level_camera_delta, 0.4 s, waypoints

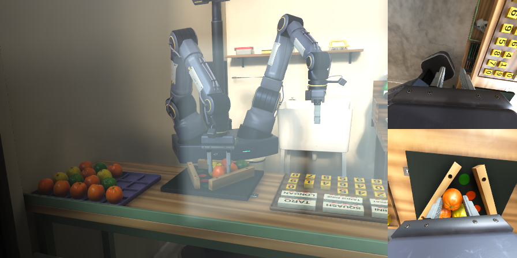R 70 381 1163, 0 100 0, -98 0 21, 50. L 464 261 1348, 0 100 0, -30 0 -95, 36. Base. Camera 443, -1 20 98, 100 5 0

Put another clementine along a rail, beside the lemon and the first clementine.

R500500500500500500511 B500500500
